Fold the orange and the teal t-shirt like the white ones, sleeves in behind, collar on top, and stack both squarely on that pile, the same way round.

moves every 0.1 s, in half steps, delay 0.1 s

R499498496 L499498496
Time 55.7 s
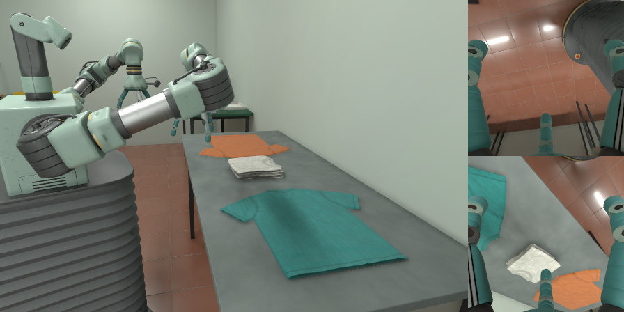C519 R469560480500600500451500587142t500418647i571541647m429541647e484516413 L400554543500600500549500413142t500582647i571459647m429459647e343521574

B501496496
B502485487
B503470474
B504455462
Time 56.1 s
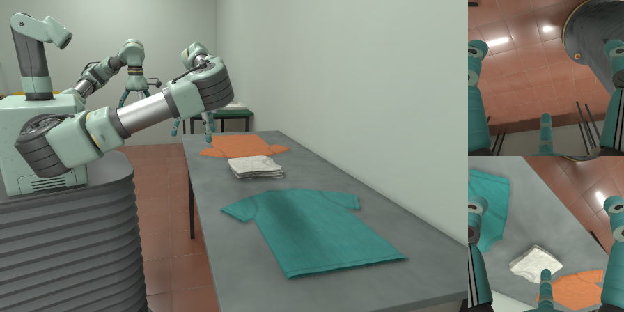C519 R471560476500600499453501588142t500418647i571541647m429541647e485516410 L403555541500600499548499412142t500582647i571459647m429459647e346521573

B505444452
L505494488 B506436446
B506434444
B506436446
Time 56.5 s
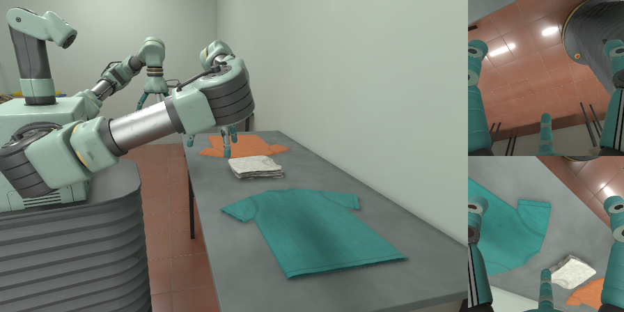C519 R490560441499600500465500594142t500418647i571541647m429541647e493517377 L431554514500600500535500406142t500582647i571459647m429459647e375520557

B505443451
B504454460
B503468471
B502483485
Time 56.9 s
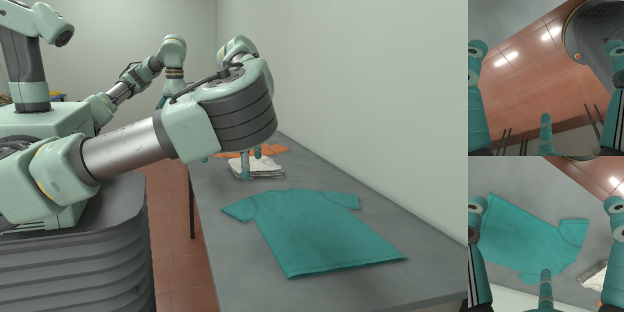C519 R501560407499600500477499597142t500418647i571541647m429541647e496516342 L452554486500600500524500403142t500582647i571459647m429459647e403521536

hold
hold
hold
hold
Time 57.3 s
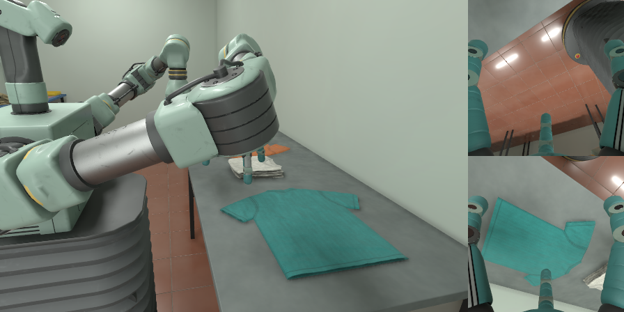C519 R501560405500600500478500598142t500418647i571541647m429541647e496516336 L453554485500600500522500402142t500582647i571459647m429459647e408521531

hold
hold
hold
hold
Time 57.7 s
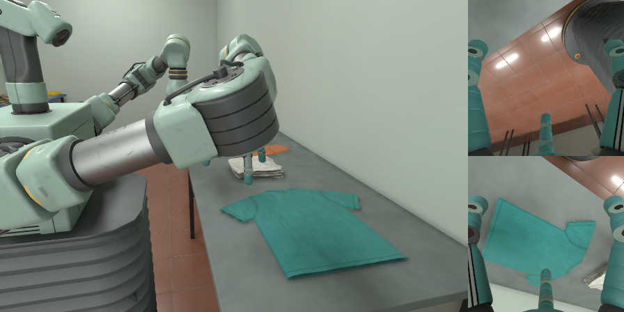C519 R502560403500600500479500598142t500418647i571541647m429541647e496516335 L454554484500600500522500402142t500582647i571459647m429459647e409521531

R501500497500496500500t500502500i499499500m501499500 L503502497500496500500t500498500i498501500m502501500
R506504494500492500500t500504501i495497502m505497502 L510504491500492500500t500496501i495503502m505503502
R512508490500488500500t500513504i483490505m517490505 L516508484500488500500t500487504i483510505m517510505
R512510490500484500500t500504500i497498500m503498500 L520510483500486500500t500496500i496502500m504502500
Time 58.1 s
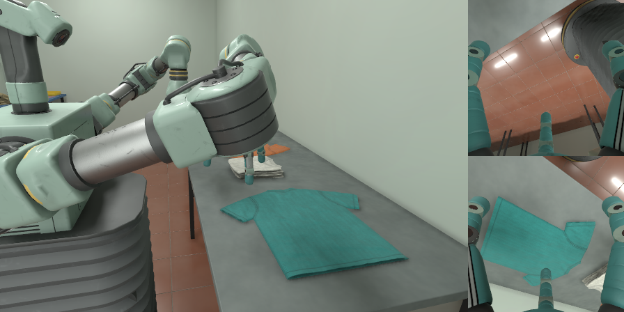C519 R502560403500600500476500597141t500421647i568539648m432539648e496517335 L455555484500600500524500403142t500579647i568461647m432461647e409521531

R512510490500484500500i500500498m500500498 L520512485500484500500
R512510490500482500500t500498498i504502497m496502497 L520514485500482500500t500502498i504498497m496498497
R513512489502480499500t500501499i500500498m500500498 L524514484500480500500t500499499i500500498m500500498
R517514488502478499500t500504499i498499499m502499499 L526516481502478499500t500496499i498501499m502501499
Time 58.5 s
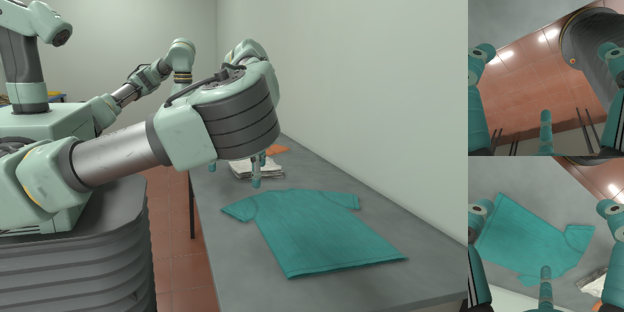C519 R505562402499600500467500594132t500425647i564537647m436537647e497517334 L458557482500600500533500406133t500575647i564463647m436463647e413522530

R519518488502476499500t500505499i497498499m503498499 L531518478502476499500t500495499i497502499m503502499
R521520487500474500500t500505500i496498500m504498500 L533522477502472499500t500495500i496502500m504502500
R523522486500470500500t500503500i496498500m504498500 L536526476499470498500i496502500m504502500
R525522486499468498500t500506500i495498500m505498500 L538528475499468498500t500497500i495503500m505503500
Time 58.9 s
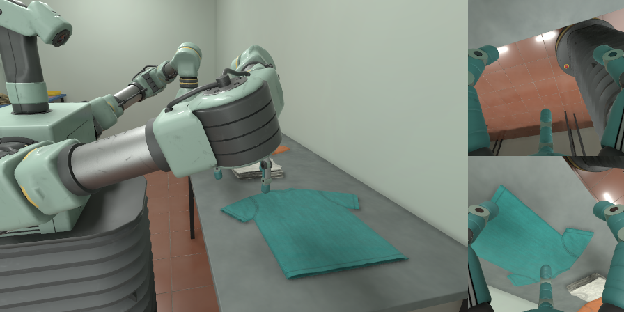C519 R508566401499600500454500589122t500431647i560535647m440535647e497519332 L464561478500600500547501411123t500569647i560465647m440465647e419523528

R526526483499464498500t500502500i496498500m504498500 L541532472499466498500
R528528483499462498500t500505500i496497500m504497500 L545534469500464500500t500494500i496503500m504503500
R529532480500460500500t500501500i496497500m504497500 L547538468500460500500i495503500m505503500
R532534481500460500500t500506500i496497500m504497500 L546540466500460500500t500494500
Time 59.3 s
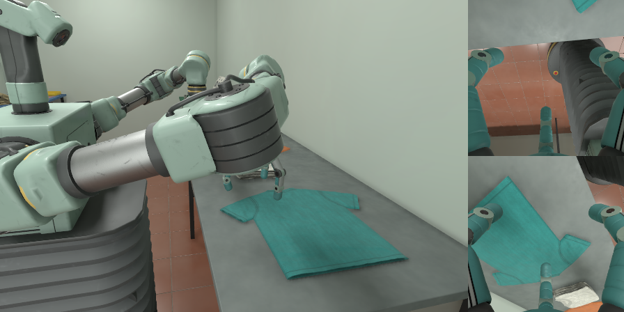C519 R513570398500600500437500577112t500436647i555532647m445532647e497521330 L471567474500600500563500422112t500565647i555468646m445468647e426526526

R532536481502458499500t500507500i495498500m505498500 L547542468500458500500t500493500i495503500m505502500
R532538481502458499500i495498500m505498500 L547544468500458500500t500495500i495503500m505503500
R529538480502458499500t500506500i495498500m505498500 L547544468500456500500i495503500m505503500
R527542481500458500500i496497500m504497500 L544546467501456497500t500496500i495503500m505503500
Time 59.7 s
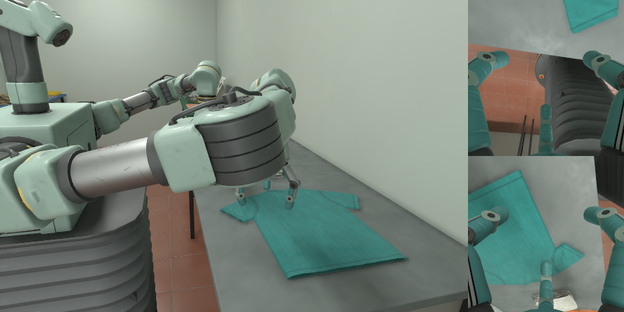C519 R518577395500600500420500560099t500442647i550529646m450529646e498524328 L479574469499600500580500440099t500558647i549472646m451471646e435530522

R527542481500458500500t500501500i496497500m504497500 L542548468501458497500t500499500i495503500m505503500
R526544481499458498500t500504500i496497500m504497500 L540548468499458498500t500491500i486508499m514508499
R526542481499458498500t500502500i496497500m504497500 L539550471500460500500t500498500i497502500m503502500
R524544482499460498500t500506500i495498500m505498500 L535548472500460500500t500497500i498501500m502501500
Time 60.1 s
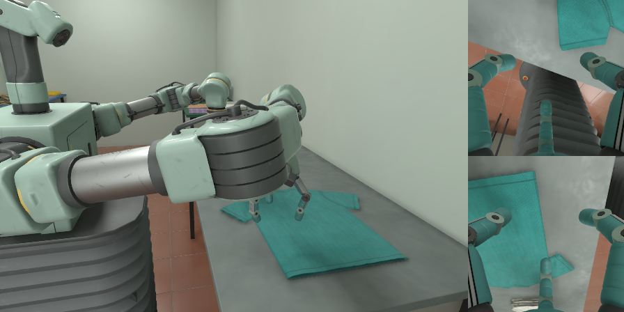C519 R523584392500600500408500539089t500446647i545526646m455526646e499527326 L487582464500600500592500461081t500552647i540477646m460477646e443536518

R524542484500462500500t500503500i496498500m504498500 L534548474500462500500t500496500
R522542484500464500500t500504500i495498500m505498500 L532546475499464498500i493504500m507504500
R521540487500466500500t500505500 L528544476499466498500t500498500i498501500m502501500
R517540486500468500500i496497500m504497500 L526542477502468499500t500495500i497502500m503502500
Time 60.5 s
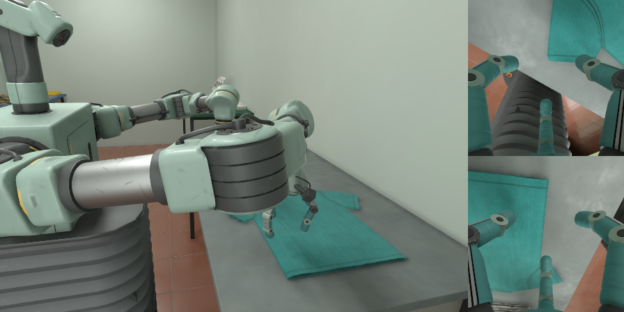C519 R528592390500600500402500517079t500451647i541524646m459524646e499531325 L493591460500600500598500482075t500548647i538478646m462478646e448543514

R515536487502470499500t500505500i497498500m503498500 L523540480500470500500t500495500
R513534487502472499500i496497500m504497500 L522538483500472500500t500495500i497501500m503501500
R512532490500476500500t500512498i485491497m515491497 L518536484500476500500t500495500
R510530491499478498500t500505500i496498500m504498500 L517532486501478497500t500494499i492504499m508505499
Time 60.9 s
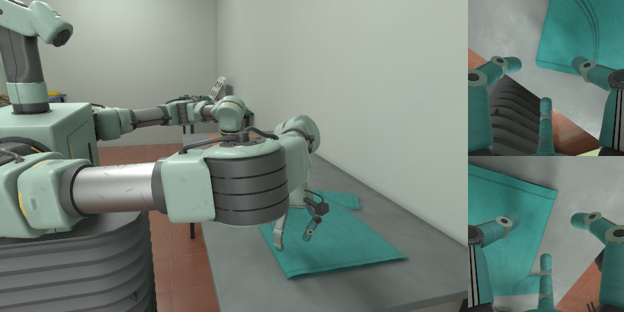C519 R530598388500600500400500500069t500456647i536521646m464521646e500534324 L497598457499600500600501500069t500543647i536479646m464479646e452548511

R508526493499480498500t500502500 L513528487500480500500t500497500i498502500m502502500
R508522491500482500500t500504500i496498500m504498500 L512524490499482498500t500495499i494504499m506504499
R506520494500484500500t500503501i500500501m500500501 L509522489500484500500t500487497i485509496m515509496
R506518494500486500500t500505499i494496499m506496499 L507520489500488500500t500495500i497502500m503502500
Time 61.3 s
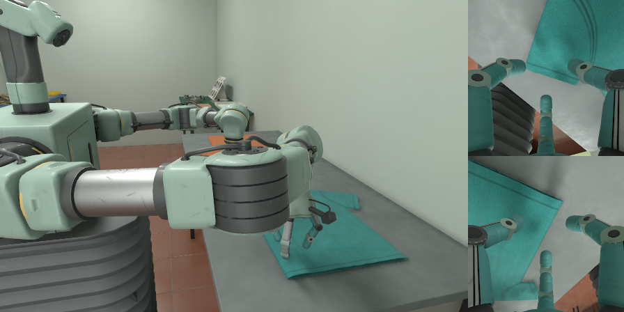C519 R532603387500600500401500488054t500463646i530517646m470517646e500537324 L499603455500600500599500511057t500538646i531482646m469482646e454552508

R504516494500488500500t500502500i500500501m500500501 L506518492500488500500t500499501i499500501m501500501
R503514495500490500500t500505498i493496498m507496498 L504516494500490500500t500497500i496502500m504502500
R501512496500492500500t500512497i486492495m514492495 L504514494499490498500t500498501i501499501m499499501
R501512496500492500500t500501500i498499499m502499499 L504512494500492500500t500496499i496503499m504503499
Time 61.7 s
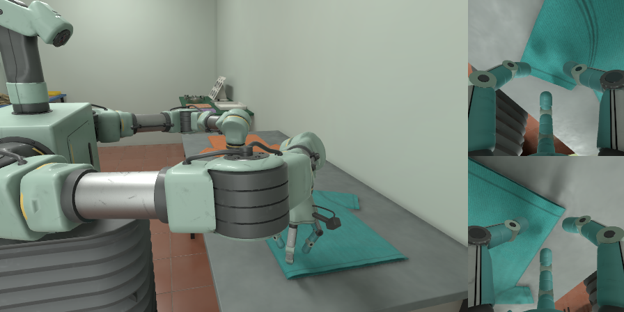C519 R533606386499600500402499482045t500468645i526515646m474515646e500539324 L501606454500600500598500518042t500531646i524486645m476486645e456555507

Rt500506499i492495498m508495498 L503506495500494500500t500501501i503498501m497498501
Rt500495502i507504503m493504503 L499502498
Li503498501m497498501
Rt500496502
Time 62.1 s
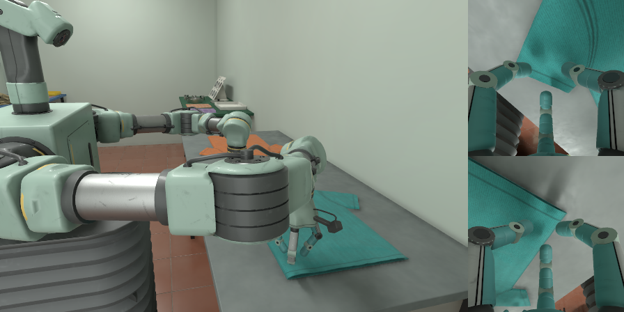C519 R534608385499600500402499479035t500472645i521512645m479512645e500540324 L502608453499600500598501521044t500531646i526485646m474485646e456557506

Rm496502501
L497498499
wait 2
R497496499 L497496497
R496494499
hold
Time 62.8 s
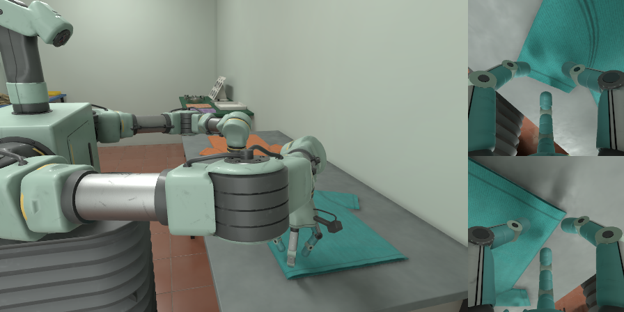C519 R534608385499600500402499479045t500469647i526515646m473515646e500540324 L501608453500600500598500521046t500531647i526485646m474485646e456557506

L497496499
hold
hold
R498502501 L498502501
R498508501 L498508501
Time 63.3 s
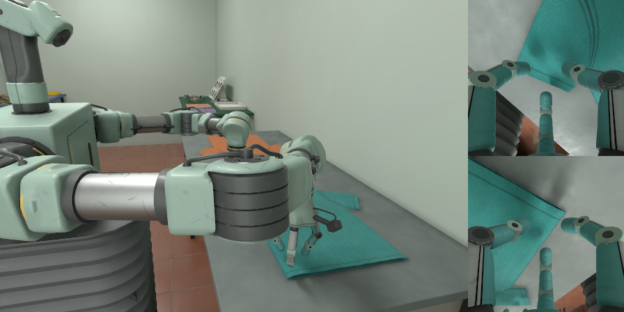C519 R534607385499600500402499479045t500469647i526515646m473515646e500539324 L501608453500600500598500521046t500531647i526485646m474485646e456557506

R499518503 L499516503
R499526503 L499524503
R497530505 L499528504e499528496
R497530505 L499528504
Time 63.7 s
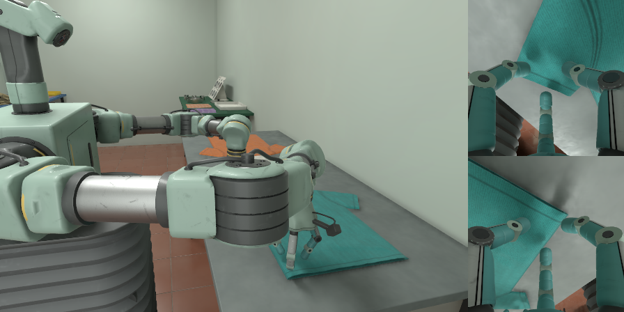C519 R534611386499600500402499479045t500469647i526515646m473515646e501541324 L501611453499600500598501521046t500531647i526485646m474485646e456558506

R497524505 L499524503
R499518503 L499518503
hold
hold
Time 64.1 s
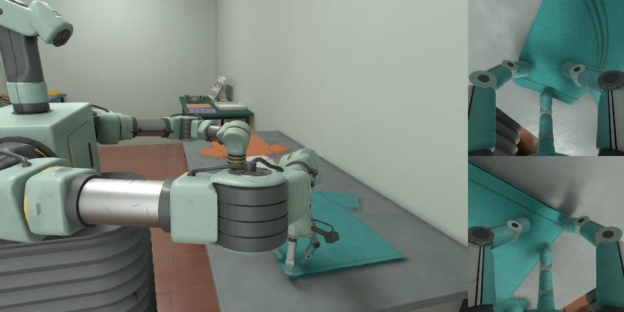C519 R534615387499600500402499479045t500469647i526515646m473515646e501544325 L502615454500600500598500521046t500531647i526485646m474485646e455562506

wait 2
R497500499 L498500501
R497504499 L498502501
L498504501
R498504501 L497504499
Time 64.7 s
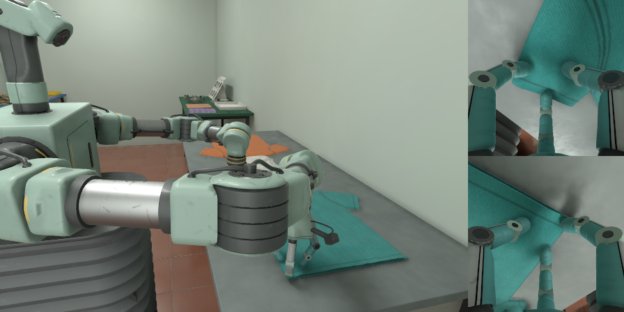C519 R534616387499600500402499479045t500469647i526515646m473515646e501545325 L502616454500600500598500521046t500531647i526485646m474485646e455563506

hold
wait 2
Rt500503499i497499499m503499499 Lt500497499i497502499m503502499
Rt500508498i491495497m509495497 Lt500492498i490506497m510506497
Rt500512496i485492494m515492494 Lt500487496i484509494m516509494
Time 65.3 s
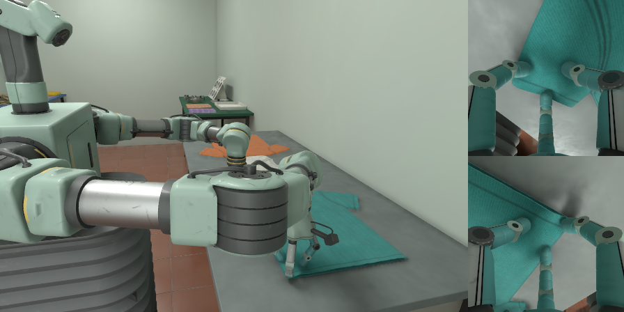C519 R534616387500600500402500479043t500470646i525515646m474515646e501545325 L501616454500600500598500521043t500530646i525485646m475485646e455563506

Rt500511496i486492494m514492494 Lt500487496i485509494m515509494
R497498499t500512496i486492494m514492494 Lt500488496i486508494m514508494
Rt500506499i494496499m506496499 Lt500495499i495503499m505503499
Rt500504500m503498500 Lt500499501i500500502m500500502
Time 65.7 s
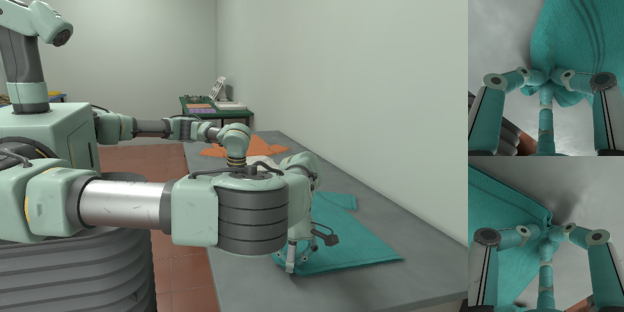C519 R534617387499600500402499479008t500485642i509505639m490506640e501545325 L501617454499600500598501521007t500515642i509495640m491495640e455563506

Rt500500502i501501503m499501503 Lt500502502i503498503m497498503
Rt500499502i502501503m498501503 Lt500502502i503498503m497498503
Rt500498502i503502503m497502503 Lt500504502i505497503m495497503
Lt500504502i504497503m496497503
Rt500499502i502501502m498501502 Lt500500501i499500500m501500500
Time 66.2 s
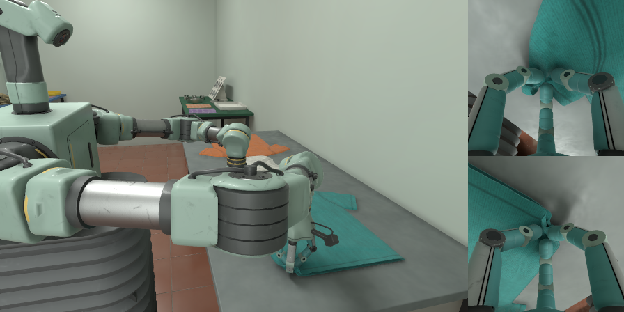C519 R534617387499600500402499479010t500485644i510506643m489506643e501545325 L501617454500600500598500521014t500517644i512493644m488493643e455563506

Rt500502500i498499500m502499500 Lt500494498i492505496m508504496
Rt500505499i495497498m505497498 Lt500488495i484509491m515509491
Rt500510496i489494494m512493494 Lt500482491i478513485m522512485
Rt500509496i489494494m511494494
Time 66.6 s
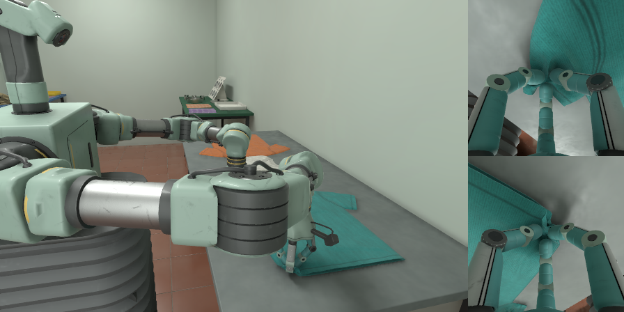C519 R534617387499600500402499479008t500487644i510506644m490506644e501545325 L501617454500600500598500521005t500513643i508496642m492496642e455563506

Rt500512494i485491490m515492490 Lt500485492i479510486m521510486
Ri485493491m514494491 Lt500485491i479511485m521511485
Rt500513493i479490485m520491486 Li478511484m522511485
Rm521491485 Lt500484490m523511483
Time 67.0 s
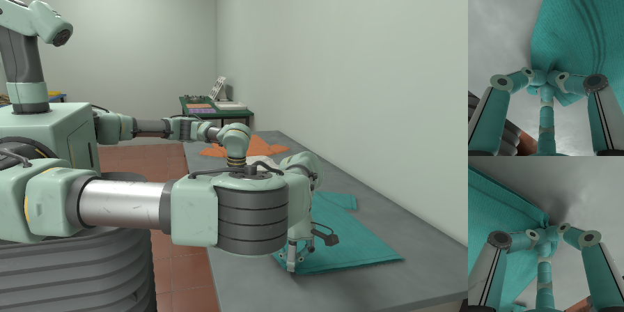C519 R534617387499600500402499479000t500495641i508502642m492502642e501545325 L501617454500600500598500521002t500510643i508498642m492498642e455563506

Rt500513492i477489483m523490484 Li477511483
Rt500514491m523490483 Lt500483490
Ri476489482m524489483
hold
Rm524489482
Ri476488482
Rt500515491
hold
Ri476488481
Rt500515490m525489481
Ri475488481
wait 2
R497496499 L497494499
R496492499 L497492499
R495488497 L496488499
R493486498 L494486500
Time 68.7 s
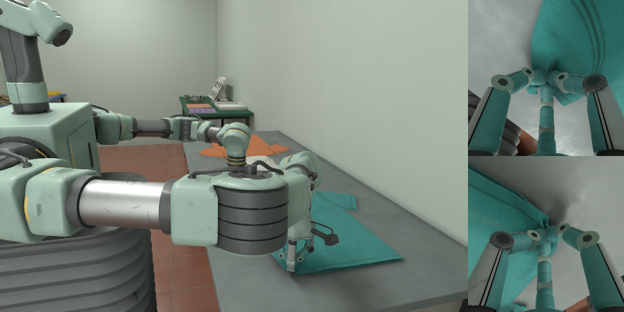C519 R534616387499600500402499479000t500495642i507502643m492501643e501545325 L501616454500600500598500521002t500510643i508497642m492497642e455563506

R491484499 L491482499
R489484497 L489482497
R487484498 L486482496
R484484495 L484484497
